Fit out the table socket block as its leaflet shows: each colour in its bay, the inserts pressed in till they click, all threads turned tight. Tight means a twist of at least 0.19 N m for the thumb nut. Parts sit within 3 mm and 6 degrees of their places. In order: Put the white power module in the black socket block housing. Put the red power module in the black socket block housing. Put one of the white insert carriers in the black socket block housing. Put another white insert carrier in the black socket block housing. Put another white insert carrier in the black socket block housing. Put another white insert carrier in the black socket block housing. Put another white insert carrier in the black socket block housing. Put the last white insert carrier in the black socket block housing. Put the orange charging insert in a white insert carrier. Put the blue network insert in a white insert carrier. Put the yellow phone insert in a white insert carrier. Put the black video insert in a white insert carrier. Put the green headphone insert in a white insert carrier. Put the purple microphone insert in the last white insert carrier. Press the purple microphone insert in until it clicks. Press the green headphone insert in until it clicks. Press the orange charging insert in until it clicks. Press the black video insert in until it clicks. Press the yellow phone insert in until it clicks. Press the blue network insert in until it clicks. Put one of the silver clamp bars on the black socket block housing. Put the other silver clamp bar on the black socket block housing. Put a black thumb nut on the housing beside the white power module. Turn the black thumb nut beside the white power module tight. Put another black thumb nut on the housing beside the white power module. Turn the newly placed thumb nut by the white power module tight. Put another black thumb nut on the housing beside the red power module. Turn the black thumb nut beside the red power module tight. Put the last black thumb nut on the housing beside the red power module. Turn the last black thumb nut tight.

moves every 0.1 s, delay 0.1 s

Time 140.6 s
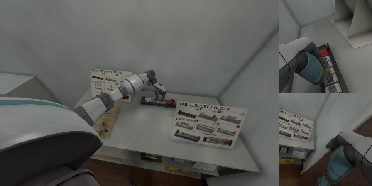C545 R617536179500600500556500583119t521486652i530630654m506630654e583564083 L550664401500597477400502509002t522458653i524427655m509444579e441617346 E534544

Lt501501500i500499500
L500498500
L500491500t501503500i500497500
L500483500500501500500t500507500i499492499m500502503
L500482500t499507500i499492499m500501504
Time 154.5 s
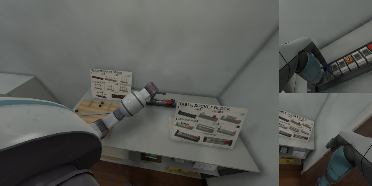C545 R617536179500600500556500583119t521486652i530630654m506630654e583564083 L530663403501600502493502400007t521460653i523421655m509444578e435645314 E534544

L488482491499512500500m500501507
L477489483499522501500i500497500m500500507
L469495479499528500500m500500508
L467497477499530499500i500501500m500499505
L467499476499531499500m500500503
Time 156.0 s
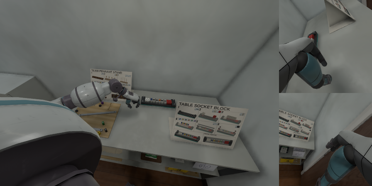C545 R617536179500600500556500583119t521486652i530630654m506630654e583564083 L486656369501600501400501500016t521467653i523416655m509445593e363597311 E534544

L468499477499531500500
L468501476498531500500
L468500477498531501500
L467501476499531501500
L467500477499531501500
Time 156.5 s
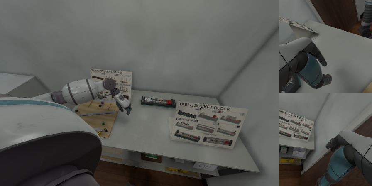C545 R617536179500600500556500583119t521486652i530630654m506630654e583564083 L469656356501600501417500555016t521467653i523417655m509445593e357586311 E534544

L468500476499531501500
L468500476499531502500
L468500476499531502500
L468500476499531501500
L467500476499530501500
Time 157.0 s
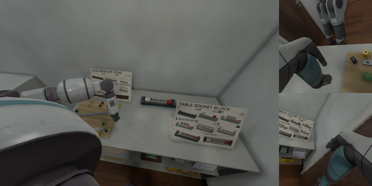C545 R617536179500600500556500583119t521486652i530630654m506630654e583564083 L451656343500600501461499592016t521467653i523417655m509445593e353575312 E534544

L467500476499531501500
L468499476500531501500
L468500475500530501500
L470503476499529501500
L472506479499527502500
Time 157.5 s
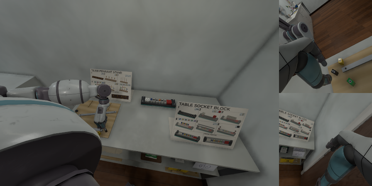C545 R617536179500600500556500583119t521486652i530630654m506630654e583564083 L436656331501600502511498599016t521467653i523417655m509445593e350570308 E534544

L477511484500522502500
L483517488500516501500
L490518492500509501500
L496514497500504501500
L499507500
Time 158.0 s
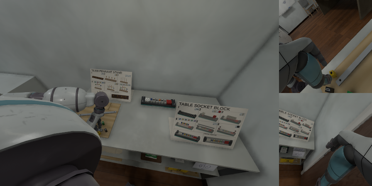C545 R617536179500600500556500583119t521486652i530630654m506630654e583564083 L426663323501600501545499589016t521467653i523417655m509445593e347569304 E534544

hold
hold
hold
L500506499
L500512500
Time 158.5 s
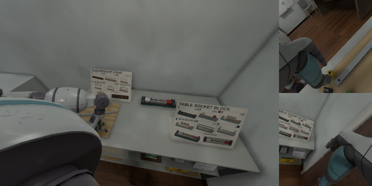C545 R617536179500600500556500583119t521486652i530630654m506630654e583564083 L425665323500600501546499589016t521467653i523417655m509445593e348568307 E534544

L500514501
L500513501
L500510500
L500507499
hold
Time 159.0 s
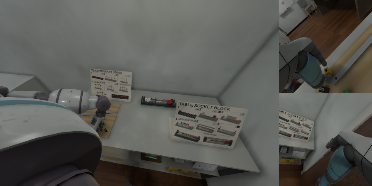C545 R617536179500600500556500583119t521486652i530630654m506630654e583564083 L425671323500600501546499589016t521467653i523417655m509445593e350568309 E534544

hold
hold
Lt500498500i500503500
Lt500496500i500504500
Li500504500
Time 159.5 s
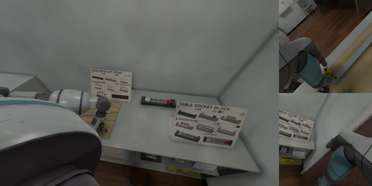C545 R617536179500600500556500583119t521486652i530630654m506630654e583564083 L425672323500600501546499589015t521467653i523418655m509445593e350569309 E534544

Lt500497500i501504500
Lt500497500i501504500
Li501504500
Lt500497500i500504500
Lt500497500i500504500
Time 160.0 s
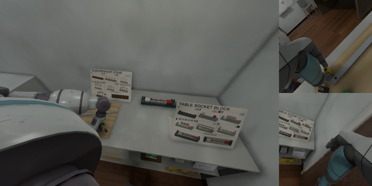C545 R617536179500600500556500583119t521486652i530630654m506630654e583564083 L425672323500600501546499589007t522462653i524424655m509445593e350569309 E534544

Lt500499500i500502499
Lt500494499i501507498m500501497
Lt501489497i502511496m500501496
Lt501487496i502512496
L500494500t501486496i502513496m500500496
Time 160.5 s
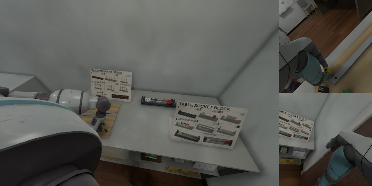C545 R617536179500600500556500583119t521486652i530630654m506630654e583564083 L425672323500600501546499589004t521460653i524426654m509446589e350569309 E534544

L500484500m500500496
L504472503500497500500m500500496
L511460508500490500500m500500496
L520463514500482500500
L528477520499475501500t502487496m500500496
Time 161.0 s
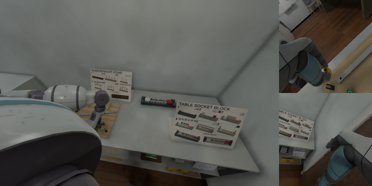C544 R617536179500600500556500583119t521486652i530630654m506630654e583564083 L430656326501600502533498595004t521460653i524426654m509446583e348568306 E534544

L533491525499471501500e513488528
L535498527500470500500m500499497e513485527
L532500524500472499500e511487521
L527499519500476499500e509487517
L524500516500478499500e505505506
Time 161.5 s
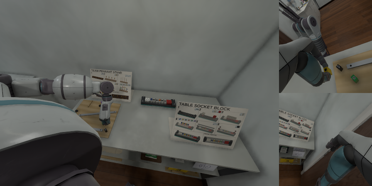C545 R617536179500600500556500583119t521486652i530630654m506630654e583564083 L446654338498600500482499598004t521460652i524426655m509445579e355559320 E534544

L526501518500477498500e502524496
L530502521500474498500e503531494
L533502524501471499500e505530495
L535501525501469500500
L535501525500469500500
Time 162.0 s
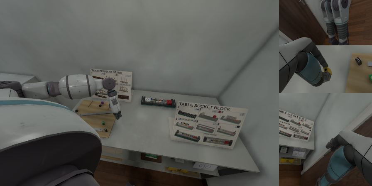C545 R618536180500600500556500583119t521486652i530630654m506630654e584564083 L461654348499600500442499581004t521460652i524426655m509445579e357571318 E534544

L535501524501469499500
L535500524501469499500
L534501524501469499500t503487497m500499499
L535501525501469499500
L535500525502469499500
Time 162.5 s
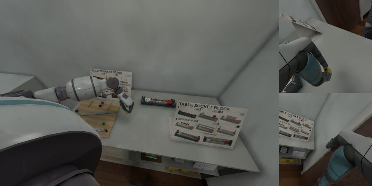C545 R618536180500600500556500583119t521486652i530630654m506630654e584564083 L481654362498600498405499531005t521460653i524426655m509444579e363587319 E534544

L535500524502469499500
L535500524502469499500
L535501524501469499500
L535501524501469499500e526537501
L535500524502469500500e532542500
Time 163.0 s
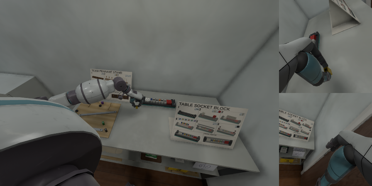C545 R617536180500600500556500583119t521486652i530630654m506630654e583564083 L499654376500600497404499473005t521460653i524426655m509444578e373602320 E534544

L535500523502469500500e538544500
L536499524502469500500
L536501524502469501500
L536500524503469501500
L536500524503469501500
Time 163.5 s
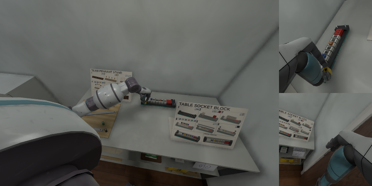C545 R617535179500600500556500583119t521486652i530630654m506630654e583564083 L516654387501600498430499429005t521460653i524426655m509444578e392621321 E534544

L535500522502470501500
L533500521502472501500
L529501519502476501500
L524502516502480501500
L518504511502485501500
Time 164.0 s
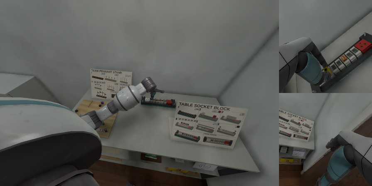C545 R617536179500600500556500583119t521486652i530630654m506630654e583564083 L533655399502600499477499403005t521460653i524426655m509444578e428637323 E534544

L512506506502490501500
L507506503501495501500
hold
L501500501501500500500
L500500500
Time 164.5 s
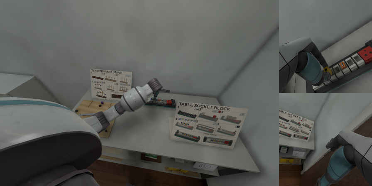C545 R617536179500600500556500583119t521486652i530630654m506630654e583564083 L537657402501600500486500401005t521460653i524426655m509444578e434638323 E534544

hold
L500502500501499500500
L499504501501498500500
L499507502500497500500
L499508502500497500500
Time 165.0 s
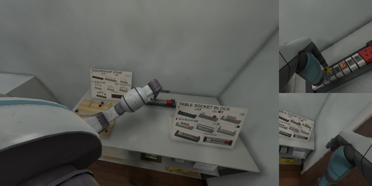C545 R617536179500600500556500583119t521486652i530630654m506630654e583564083 L536658402501600501488501401005t521460653i524426655m509444578e434639323 E534544

L500509501
L500509501501499500500
L499508500
L499507500
L500505500
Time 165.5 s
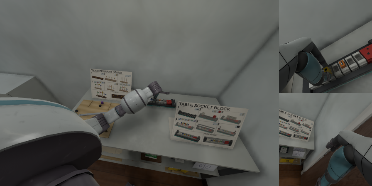C545 R617536179500600500556500583119t521486652i530630654m506630654e583564083 L536663402501600502491502400005t521460653i524426655m509444578e435640321 E534544

L500503500
hold
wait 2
Lt501493498i501507498
Lt500499500i500501500
Lt500501500i500499500
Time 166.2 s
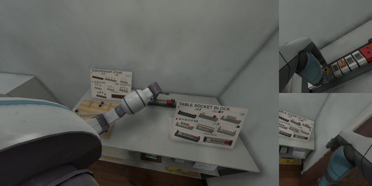C545 R617536179500600500556500583119t521486652i530630654m506630654e583564083 L536664402501600502491502400005t521460653i524426655m509444578e435640320 E534544

hold
Lt500501500i500499500
L500498500
L500490500t500504500i499496500
L498481498499502500500t500506500i499493500m500502504
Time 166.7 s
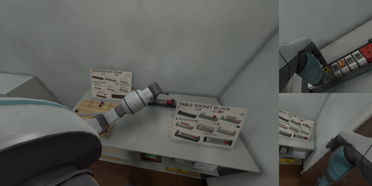C545 R617536179500600500556500583119t521486652i530630654m506630654e583564083 L536663402501600502491502400008t521462653i524424655m509444578e435640321 E534544

L486481490499511499500m500501504
L471488480499520498500m500500507e444488496
L460495473499526497500m500500505
L457497472498529496500i500499500m500503506
L458500471497530497500m499502505
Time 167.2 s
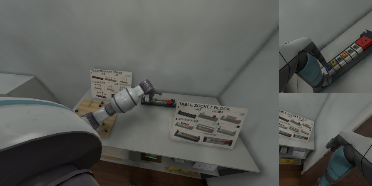C545 R617536179500600500556500583119t521486652i530630654m506630654e583564083 L525656395503600501466502406017t521468653i523417655m509445585e415635320 E534544

L459500471496530497500m499500506
L459500470496529497500
L458499470496529497500m500499502
L458500471496530498500m500499501
L458499472495530498500
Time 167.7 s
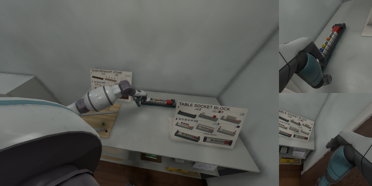C545 R617536179500600500556500583119t521486652i530630654m506630654e583564083 L503656378505600495421501438017t521468653i523416655m508446592e377613315 E534544

L459500472495529498500
L459500472495529498500e470448499
L459500471495529499500e478459497
L460499471495530500500e484470496
L460499471495530500500
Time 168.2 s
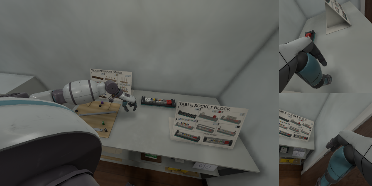C545 R617536179500600500556500583119t521486652i530630654m506630654e583564083 L481656362502599488401500489017t521468653i523416655m508446593e357583314 E534544

L459500471495530501500
L459501470496530502500
L460500470496529502500
L460500469496529502500
L460500470496530503500
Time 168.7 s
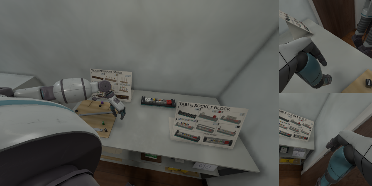C545 R617536179500600500556500583119t521486652i530630654m506630654e583564083 L457656344491598485412500548017t521468653i523416655m508446593e351573309 E534544

L462503471496528503500
L466506474497525503500
L473513479498520503500e500489505
L481517486498514503500
L489517492499508502500
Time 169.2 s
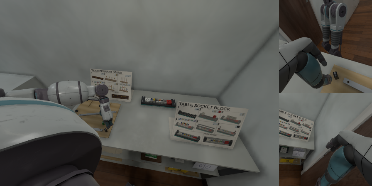C545 R617536179500600500556500583119t521486652i530630654m506630654e583564083 L440659332483598488440499580017t521468653i523416655m508446593e349570307 E534544

L495513497
L498507499
hold
L500500500
hold
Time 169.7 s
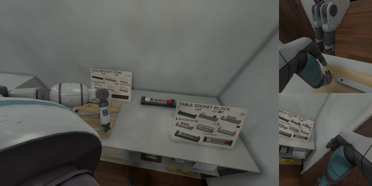C545 R617535179500600500556500583119t521486652i530630654m506630654e583564083 L437665330480597488446499584017t521468653i523416655m508446593e350569309 E534544

L500501500
L501506500
L501511499499500500500e504498508
L501512500e504500507
L501512500
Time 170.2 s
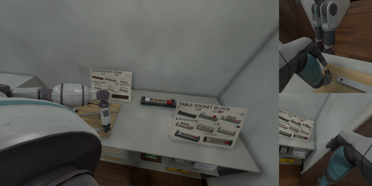C545 R617535179500600500556500583119t521486652i530630654m506630654e583564083 L437669329480597487446500584017t521468653i523416655m508446593e351568312 E534544

L500510500
L500508499
hold
hold
hold
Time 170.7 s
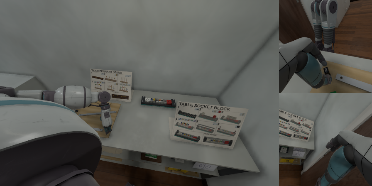C545 R617536179500600500556500583119t521486652i530630654m506630654e583564083 L438672329480597487446500584017t521468653i523416655m508446593e352572311 E534544

Lt500496500i500504500
Lt500495500i500506500
Lt500495500i500506500
Lt500496500i501506500
Lt500496500i501506500
Lt500496500i501506500
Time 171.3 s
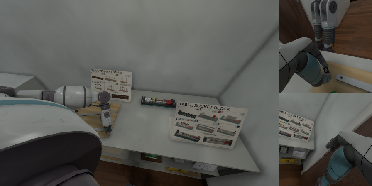C545 R617536179500600500556500583119t521486652i530630654m506630654e583564083 L438672329480597487446500584008t521463653i523423655m508446593e352572311 E534544

Lt500499500i500502500
Lt501495498i501506497m500500498
Lt501489497i502511496m500501496
Lt501486496i502514495
L500495500i502513496m500500496
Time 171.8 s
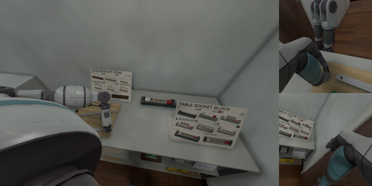C545 R617536179500600500556500583119t521486652i530630654m506630654e583564083 L437672329480597487446500584004t521461653i524426655m508446590e352571311 E534544

L499485501t502486496m500500496
L504472504500498500500m500500496
L512461507500493500500m500500496
L522463515500485501500
L534476524499477501500m500500496
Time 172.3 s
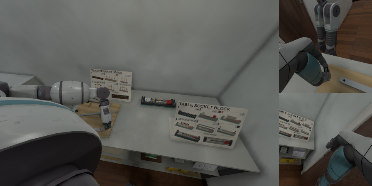C545 R617536179500600500556500583119t521486652i530630654m506630654e583564083 L440661331481597487442499581004t521460653i524426655m508446585e350566311 E534544

L538489529499475500500e510488521
L534497526500477499500m500500496e509490517
L529500522500480499500e506503508
L530500522500479499500m500499498e504530496
L537501525501475499500e505545491
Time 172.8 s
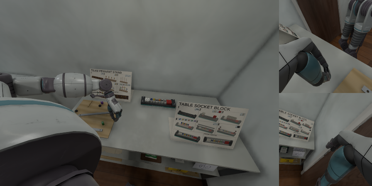C545 R617535179500600500556500583119t521486652i530630654m506630654e583564083 L458653344487597478413499549004t521460653i524426655m509446579e355566318 E534544

L543502528501472499500
L545501531501470499500
L545501532501470499500
L545501531501470499500
L545501530501470499500
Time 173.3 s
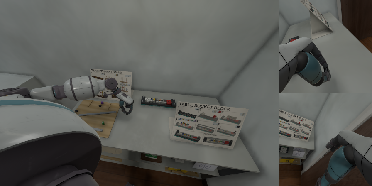C545 R617535179500600500556500583119t521486652i530630654m506630654e583564083 L482654360500597474400499498004t521460653i524426655m509445579e362585319 E534544

L544501529502470500500
L544501529502470500500
L545501530502470499500
L545501530502470499500e536546501
L546500529502470499500
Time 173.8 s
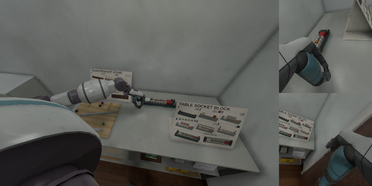C545 R617535179500600500556500583119t521486652i530630654m506630654e583564083 L506654376513597478416499445004t521460653i524426655m509445579e377605322 E534544

L546500528502470500500
L546501528502470501500
L545500528502470501500t504487496m500499500
L542501526502472500500
L538501523503476500500
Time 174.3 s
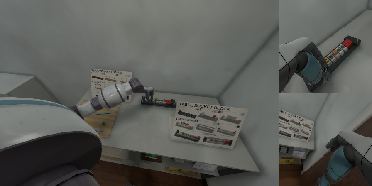C545 R617536179500600500556500583119t521486652i530630654m506630654e583564083 L530654393523596488458499409004t522460653i524426655m509444579e408628324 E534544

L531503518503481501500
L523504513502485501500
L515506508501490501500
L509506504501495501500
L504503501
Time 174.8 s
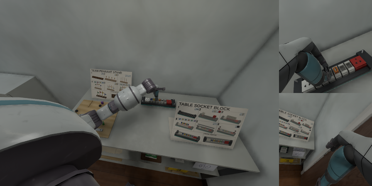C545 R617536179500600500556500583119t521486652i530630654m506630654e583564083 L542656401525597495484499401005t523460653i524426655m509444579e424635324 E534544

hold
L500500500501500500500
hold
L500501500t501487497
L499504500502498500500
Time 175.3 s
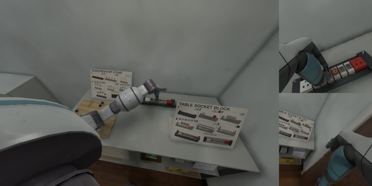C545 R617536179500600500556500583119t521486652i530630654m506630654e583564083 L543657401525597497486501401005t523460653i524426655m509444579e426636324 E534544

L498507501503497500500
L499509501
L499508501501499500500
L500509500
L500509499
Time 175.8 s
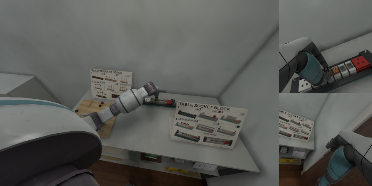C545 R617536179500600500556500583119t521486652i530630654m506630654e583564083 L542661402525597501489504401005t522460653i524426655m509444579e425637321 E534544

L500508499
L500505500
L500502500
L500501500
hold
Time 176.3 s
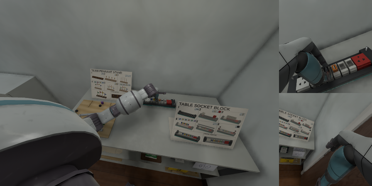C545 R617536179500600500556500583119t521486652i530630654m506630654e583564083 L542664401525597501489504401005t522460653i524426655m509444579e425638320 E534544

hold
Lt501492498i501508498
Lt500499500i500501500
Lt500501500i500499500
hold
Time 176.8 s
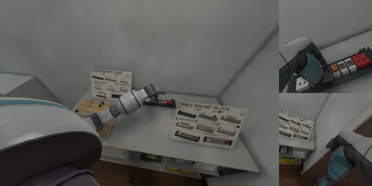C545 R617536179500600500556500583119t521486652i530630654m506630654e583564083 L542664401525597501489504401005t522460653i524425655m509444579e425638320 E534544

Lt500501500
L500498500t500501500i500499500
L500488500t500504500i499496500
L497479499500502500500t500507500i499491500m500499504
L482481492500512500500t500505500i499493500m500502508e469484508
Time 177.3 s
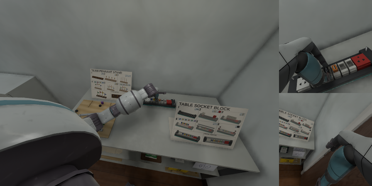C545 R617536179500600500556500583119t521486652i530630654m506630654e583564083 L542660401525597501489504401011t521464653i524422655m509444579e425637321 E534544

L466490485499522500500t500502500m500504508e442473506
L455495481499528500500m500501507
L452497479498531500500m500498505
L452500478498532500500m500498504
L453499478498531499500
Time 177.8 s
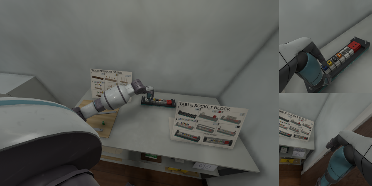C545 R617536179500600500556500583119t521486652i530630654m506630654e584564083 L522656392521597490446503416017t521468653i523416655m509445590e391617323 E534544

L454500478498531499500m500500502
L453500479498531500500m500501502
L453499479497531500500
L453499478497531500500e474462498
L454499478498531500500
